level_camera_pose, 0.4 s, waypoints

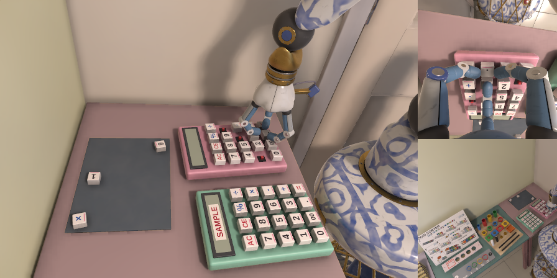R 180 463 549, 1 100 0, -28 0 -96, 23, tips 0 -21 133, 17 10 133, -15 9 132. Base. Camera 505, 7 67 74, 99 -11 0
R545616387501600500472500404023t500500500i500500500m500500500 B500500500

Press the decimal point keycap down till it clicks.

R545616387501600500472500404028t500498500i502501500m496502500
